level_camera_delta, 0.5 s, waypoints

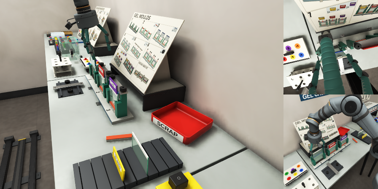R -221 249 907, 19 98 9, 82 -10 -56, 116. Base. Camera 399, 1 47 88, 100 -2 0

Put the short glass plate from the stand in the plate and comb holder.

R520450420500501500494 B500500500
